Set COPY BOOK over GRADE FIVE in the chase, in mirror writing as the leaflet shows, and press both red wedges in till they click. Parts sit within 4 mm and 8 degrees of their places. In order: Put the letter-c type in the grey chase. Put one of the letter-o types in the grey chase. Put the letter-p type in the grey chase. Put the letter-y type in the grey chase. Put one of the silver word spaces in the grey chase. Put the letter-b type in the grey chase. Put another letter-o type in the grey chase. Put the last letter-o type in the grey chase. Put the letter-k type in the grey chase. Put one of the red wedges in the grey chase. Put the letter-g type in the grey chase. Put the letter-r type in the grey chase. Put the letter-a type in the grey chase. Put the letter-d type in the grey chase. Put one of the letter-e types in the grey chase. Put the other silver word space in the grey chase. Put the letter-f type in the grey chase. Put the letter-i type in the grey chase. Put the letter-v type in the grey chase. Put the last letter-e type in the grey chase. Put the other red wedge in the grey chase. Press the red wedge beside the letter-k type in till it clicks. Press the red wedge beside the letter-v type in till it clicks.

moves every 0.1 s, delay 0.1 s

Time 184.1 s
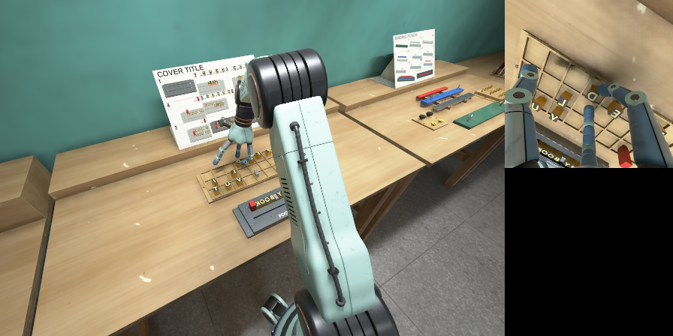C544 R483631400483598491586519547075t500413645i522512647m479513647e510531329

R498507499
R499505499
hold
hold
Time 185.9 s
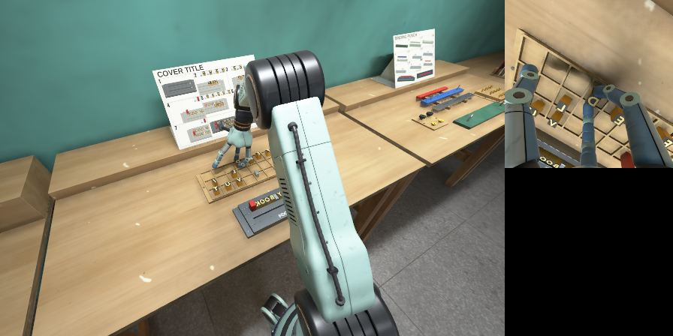C544 R482633399483598491586519547067t500413645i516508647m483509647e509532329

R501492499
R504485495
R512483485501500500500
R521484475502500501500
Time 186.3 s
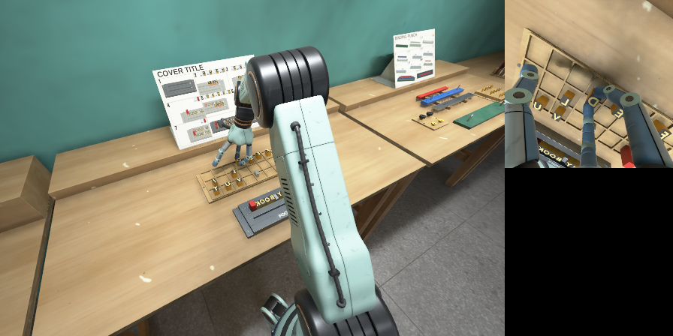C544 R483629398483598491586519547067t500413645i516509647m483509647e510530327

R528487467502500502500
R531491463503499501500
R532495462503499501500
R532496461503499501500
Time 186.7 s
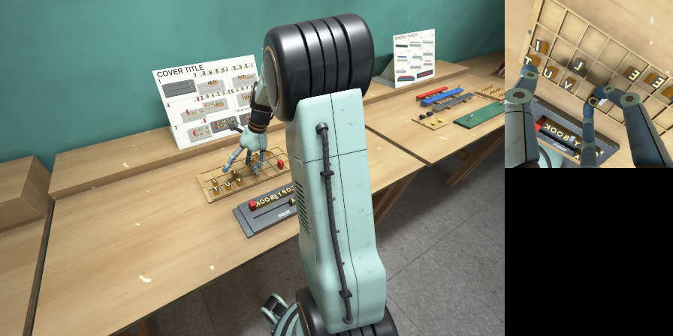C544 R495624384481598496586519548067t500413645i515509647m483509647e515519314

R533497461503500501500
R533498461502500501500
R533500462502499501500
R532500462502499501500
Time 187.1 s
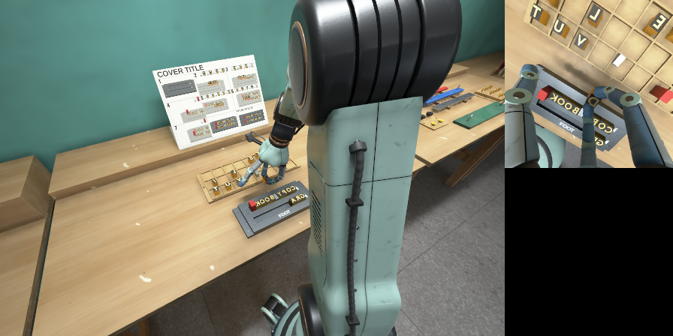C544 R509623367478597500585519549067t500413645i515509647m483509647e519511298

R531501464502499501500
R528502468502499501500
R520502476
R513503485500500500500
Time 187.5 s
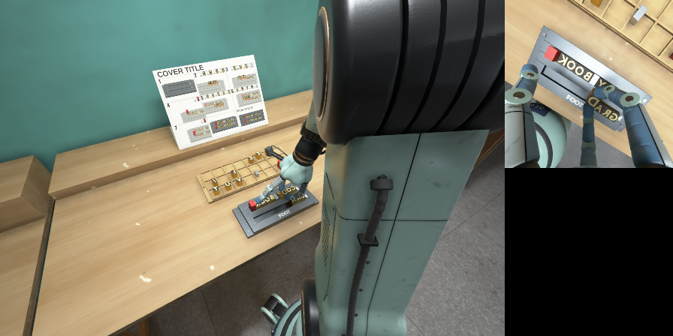C544 R522624352475597504584519551067t500413645i515509647m483509647e520508286

R507503493
R503503498
R500502500
R499501500500500499500
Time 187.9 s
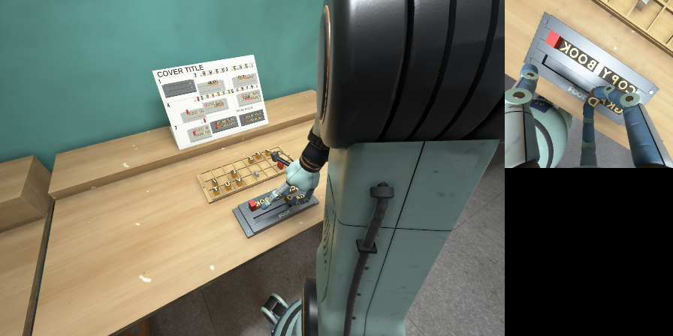C544 R524625349475597504584519551067t500413645i515509647m483509647e520508283

R500500500
hold
R500501500
R500505500501501501500
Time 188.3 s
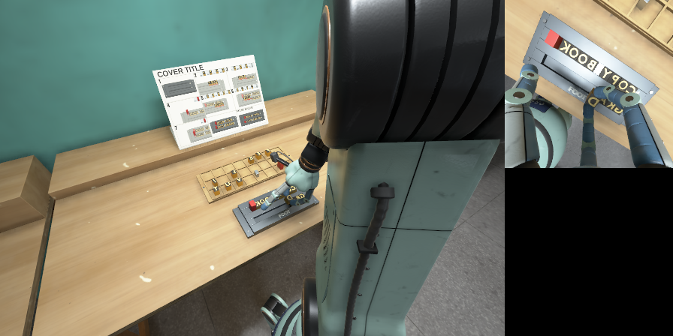C544 R524625349476597504584519551067t500413645i515509647m483509647e520508283

R500509500502501501500
R500510500
R500507500
R500505500
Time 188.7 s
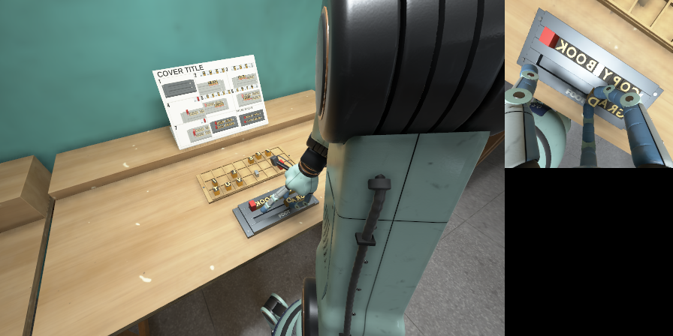C544 R524629349475597506584519551067t500413645i515509647m483509647e521508286

hold
R501501498
R502501497
R501502499496501497500
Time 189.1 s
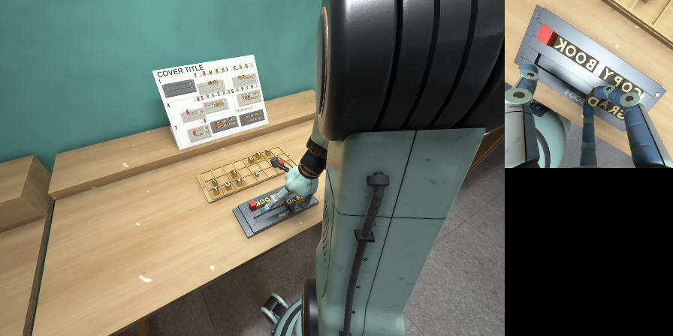C544 R525630348475597506584519551067t500413645i516509647m483509647e521508286

R499503502491501495500
R498504505488500494500
R499505506487500493500
R500504504
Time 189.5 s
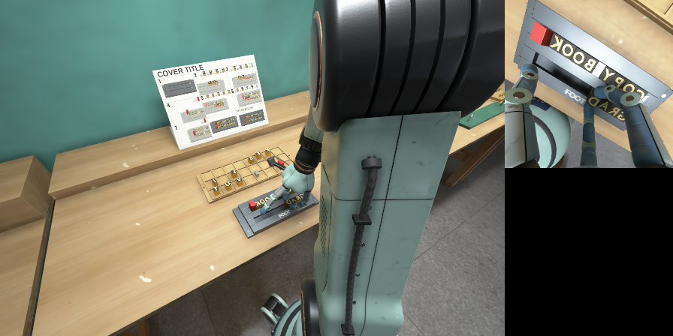C544 R524631349482598493586519548067t500413645i516509647m483509647e521509291

R501503502498500499500
hold
hold
hold
R499494500m508499497
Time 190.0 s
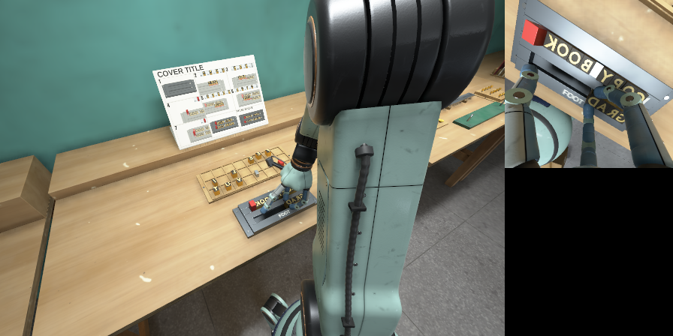C544 R525632350485598489586519547067t500413645i516509647m483509647e521510296

R498489499
R499492499
R499497500
R500499501499500500500
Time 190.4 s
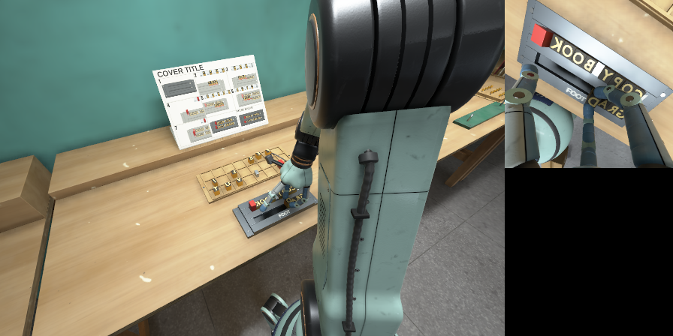C544 R524629350485598489586519547067t500413645i515509647m483509647e521510293

hold
hold
R499500499500501500500
hold
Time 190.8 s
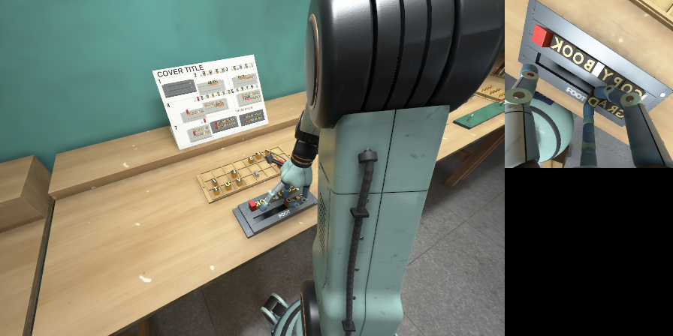C544 R524629350485598488587519546067t500413645i515509647m483509647e521510294

R500500500499501500500
R500501501
R500502500
R500503499
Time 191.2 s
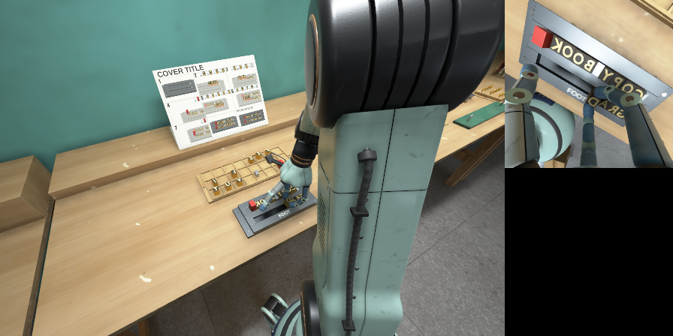C544 R524630350484598488587519545067t500413645i515509647m483509647e521510294

R501502498
R502501497500500499500
R501502499496500497500
R499504501491500495500
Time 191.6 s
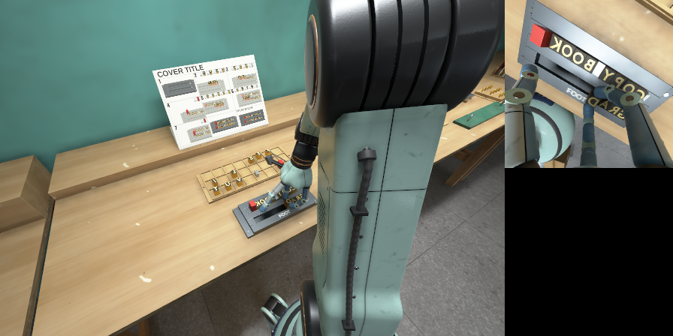C544 R524630349486598487587519545067t500413645i516508646m484509647e521510295

R499505504487500493500
R499504504487500493500
R500504503492500496500
R501505501497500499500i492502498
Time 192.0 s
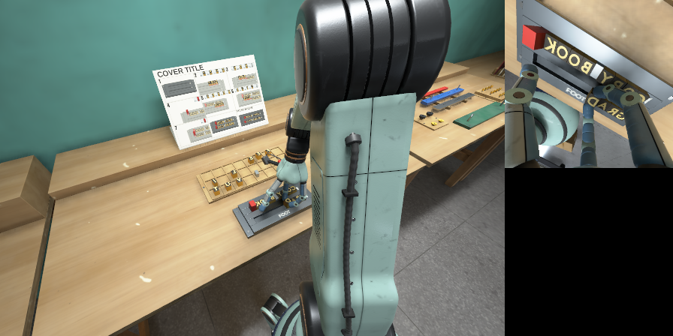C544 R524631351494596472589518542066t500413645i514506645m482509647e520513304

Ri498503500m510499496
Ri499504501
hold
Ri499505501
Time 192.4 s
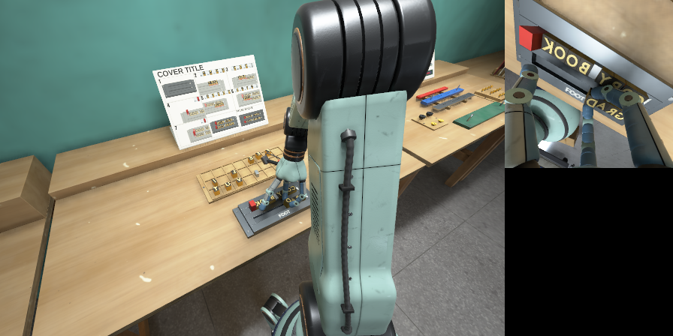C544 R524631351494596471589518542066t500413645i514505645m482508647e520514304

Ri499505501m509499497
Ri501504501
R500502499i502505502m509498497
R499497499
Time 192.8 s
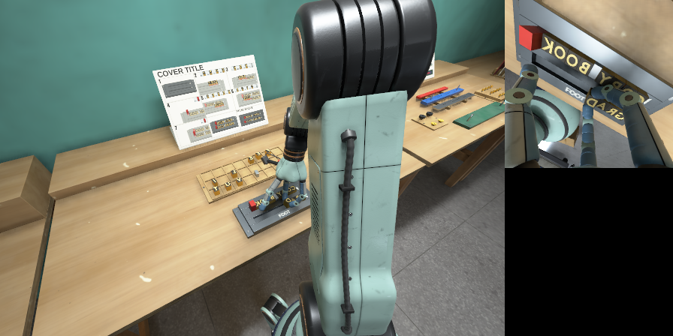C544 R524631351494596471589518542066t500413645i514505645m482508647e520514304

R499495499
Ri498502500
R500499500i496499498m505499498
Ri496499498m503500498
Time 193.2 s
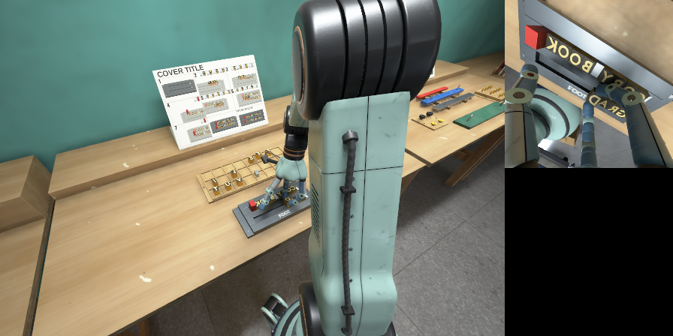C544 R524630351494595471589518542067t500413645i519509648m486507646e520513303

Ri496499499m503500499
R500500500501500501500i497500499
R501499499505499503500
R501499497509498504500
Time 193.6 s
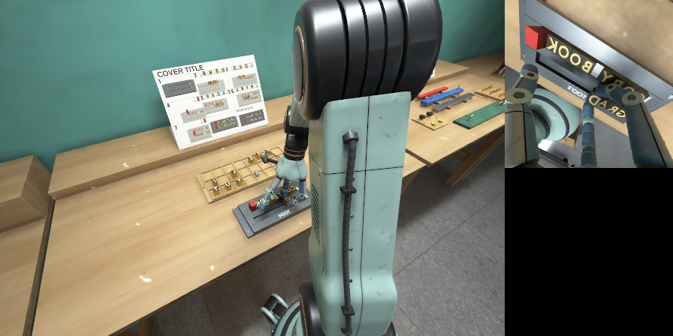C544 R524630351493596473588519543068t500413645i519509647m485508646e521513302

R501498496512497506500
R502498496513497507500
R502499497515497508500
R502499497515496508500
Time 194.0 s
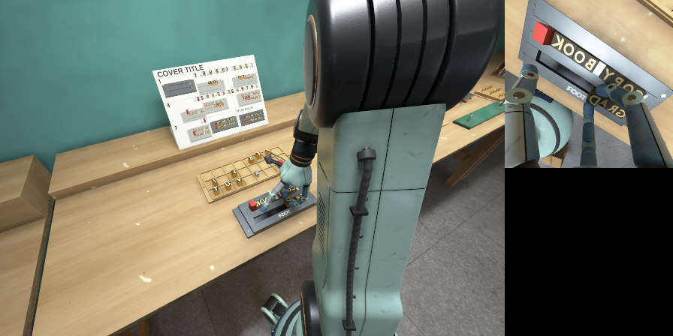C544 R524629350485598489585519549068t500413645i519510647m485508646e521510294

R502499496514496507500
R502499497513497506500
R502499497511498505500
R502500498508498504500
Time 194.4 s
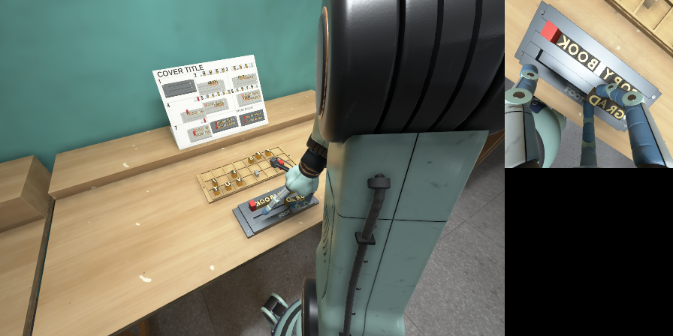C544 R525629349475596508581516557068t500413645i519510647m485508646e521508286

R501501499504499502500
hold
R499501500
R499502500
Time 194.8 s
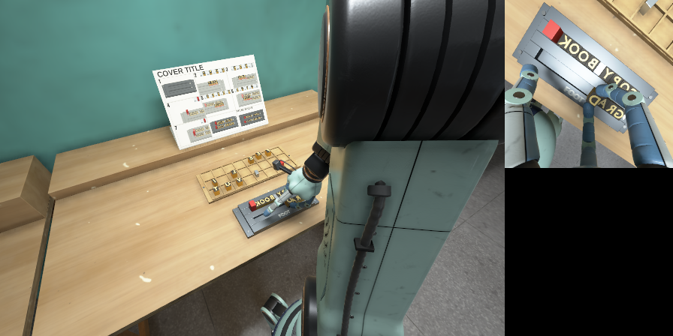C544 R525629349472595513579515559068t500413645i519510647m485508646e521508284

R500503500
R501502499
R501501497
R501501498498500499500
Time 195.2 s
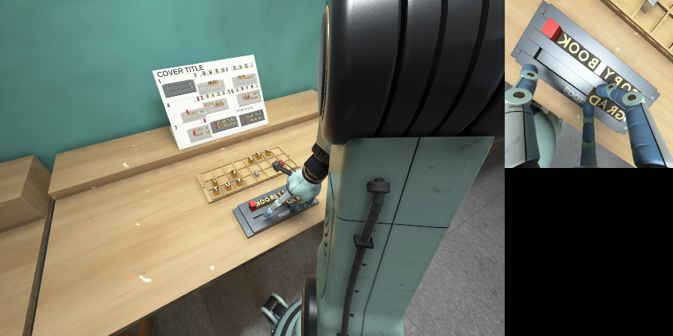C544 R525630348472595513579516559068t500413645i519510647m485508646e521508284

R500502501494500497500
R498503504490500495500
R498503505487500493500
R499503505489500494500
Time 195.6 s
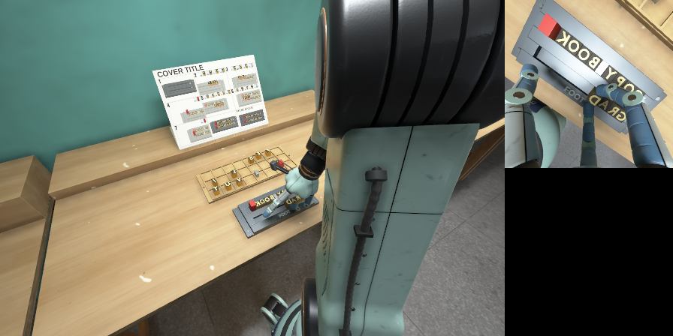C544 R525631349477597502580517557068t500413645i519510647m485508646e521508287

R501504504
hold
R500501501500500500500i497500499m504500498
Rm505500498
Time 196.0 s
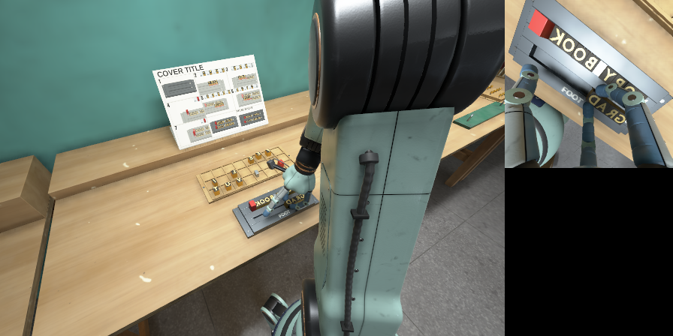C544 R525632350481598495581518556068t500413645i519509647m485507646e521510293

hold
R500500500
Ri503502500m496502499
Ri504502500
Ri504503500
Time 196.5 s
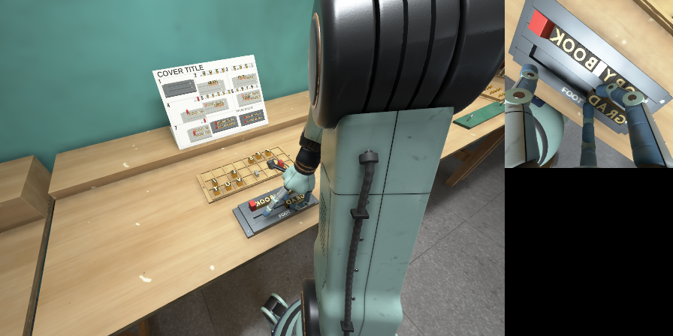C544 R525633350481598495581518556069t500413645i520510647m484508645e522510293

Ri505503500m496503500
Ri505503501m496502501
Ri505503502m497502501
Ri502501502
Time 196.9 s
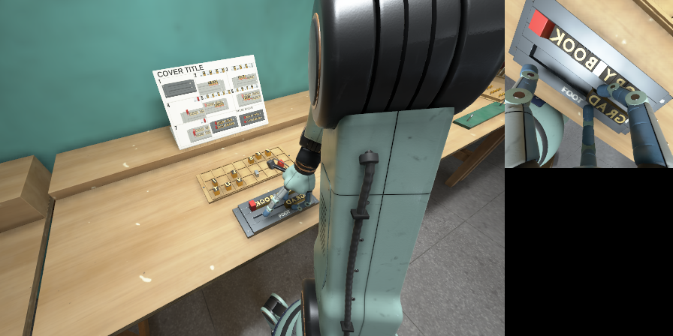C544 R525632350481598495581518556074t500413645i521511646m479511645e521510293

Ri500499501
Ri499498501
hold
Ri500498501
Ri501499501m500501501
Ri501500500
R500497500i502502500m500501502
R499489501i503504499
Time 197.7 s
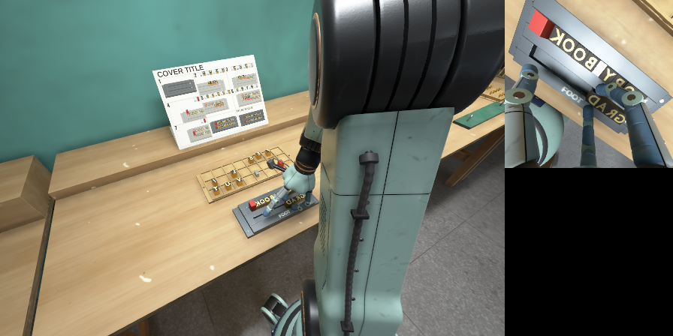C544 R525632350481598495581518556073t500413645i521509648m479511646e521509293

R497478505i501502499
R494468512499501500500i500502499m500500499
R490465521499502500500m500500499
R486469530499502499500
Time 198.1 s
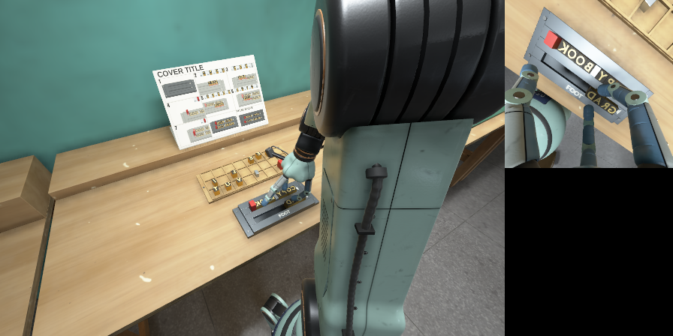C544 R523622354481598495582518555075t500413645i521512647m479512647e521508289

R482475537499502499500
R480481542499502500500
R479487544499503501500
R478493544499503500500
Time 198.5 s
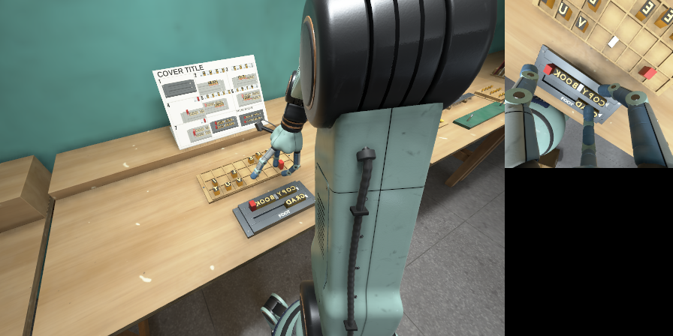C544 R515611372482598494584518551075t500413645i521512646m479512646e520511298

R477498545499503500500
R477503545499502500500
R478509544499502500500
R478516542500503500500
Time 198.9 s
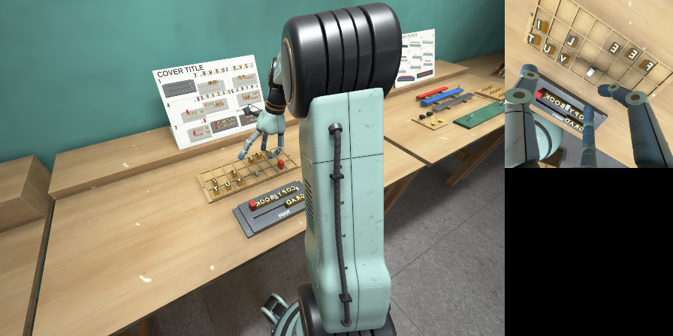C544 R506611389483598492586519548075t500413645i521512646m479512646e519517311

R480522538500503501500
R483529531500502501500
R487531521500501500500
R492525510501501500500
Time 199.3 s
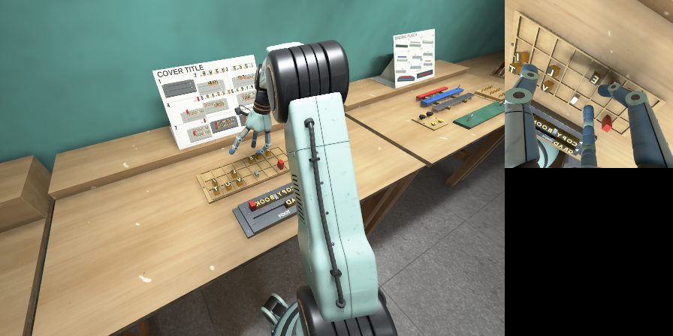C544 R498621404483598491587519545075t500413645i521512646m479512646e516528327

R496517503501501500500
R499509500
R499504500
hold
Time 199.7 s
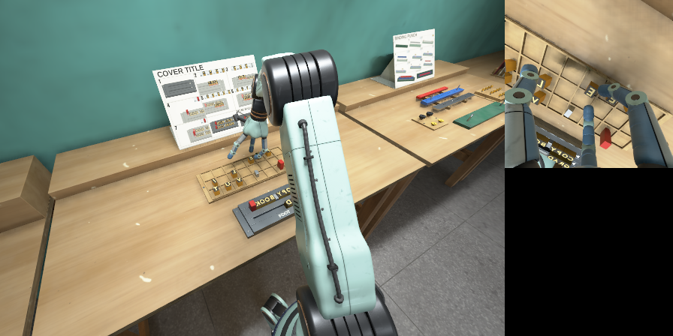C544 R496628406483598491588519544075t500413645i521512646m479512646e515532331

hold
hold
R498505499
R496511498
R495512497
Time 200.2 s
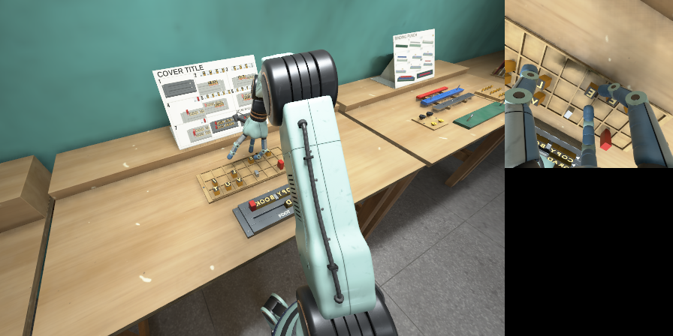C544 R496629405483598492588519544075t500413645i521512646m479512646e515532331

R496510498
R498506499500501501500
R499504499
R500502499500500500500
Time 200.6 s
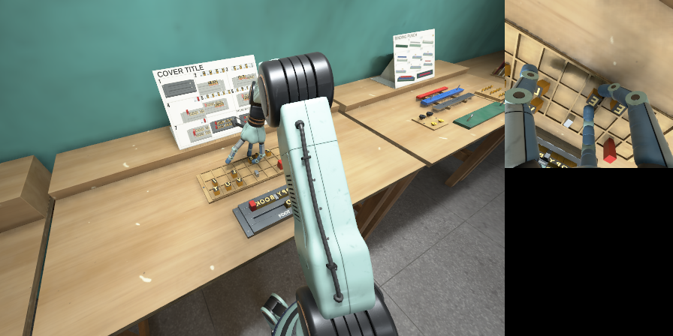C544 R494633405483598491588519544075t500413645i521512646m479512646e514533332

hold
hold
Ri496498501m504498501
hold
hold
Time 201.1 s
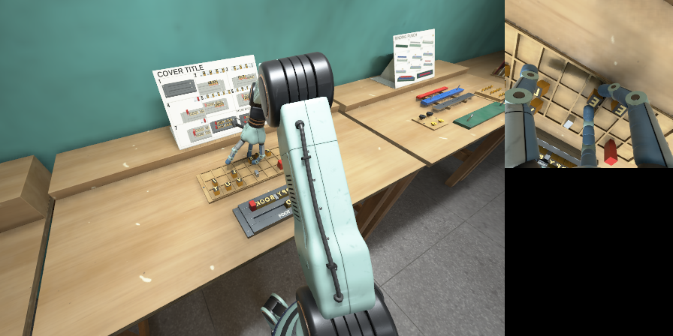C544 R494633404483598491588519544073t500413645i520512647m480511647e514533332

Ri496498499m504498499
Ri497498499
Ri496498499m505498499
Ri494497498m506498498
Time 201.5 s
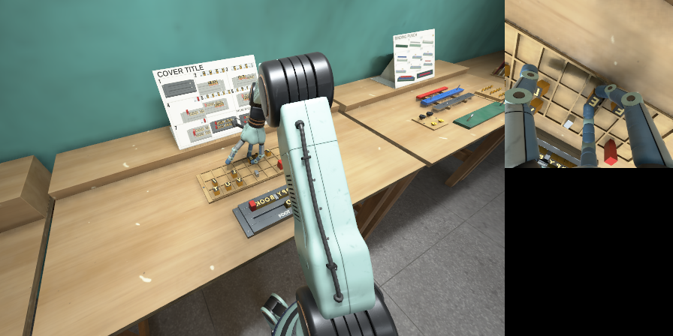C544 R494633404483598491588519544069t500413645i517510647m483510647e514533332

Ri493497498m506498499
Ri492497497m507498498
Ri491498497m508499498
Ri491499496m509499497
